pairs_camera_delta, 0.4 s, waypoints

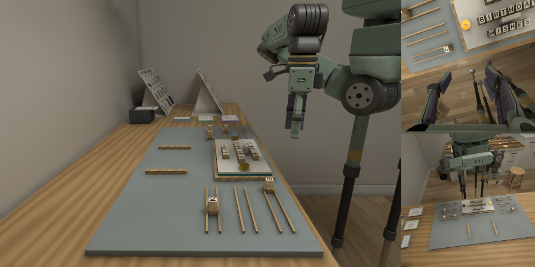R 235 -15 625, 1 95 30, 31 -28 91, 70. Base. Camera 340, -2 -95 -30

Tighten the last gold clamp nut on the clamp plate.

position x=+2 y=+0 z=-1 rotation rx=+0.0 ry=-0.9 rz=-0.6 | base forward=+0 left=+0 turn_left=+0.0
